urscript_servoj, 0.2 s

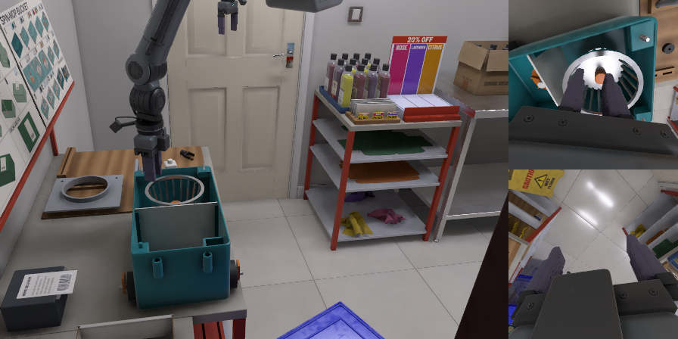R joints 102 49 -118 95 -70 6 136, 502 -329 389, 0 0 -100, 0 -100 0, 94. L joints 35 100 -102 95 -23 3 -78, 129 645 211, 0 0 -100, 27 -96 0, 28. Torso joints 751. Base. Camera -586 1430 795, 41 -78 -48, -88 -48 4
servoj([1.7745, 0.8563, -2.0658, 1.6662, -1.2210, 0.1006, 2.3663]) # right
rq_move(0) # right
servoj([0.6139, 1.7483, -1.7758, 1.6611, -0.4085, 0.0589, -1.3647]) # left
rq_move(178) # left
set_torso([0.751])
set_base([0.000, 0.000, 0.0000])

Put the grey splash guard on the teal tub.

servoj([0.6284, 1.7239, -1.6844, 1.6741, -0.5117, 0.0311, -1.4858]) # left
set_base([0.000, 0.000, -0.0002])
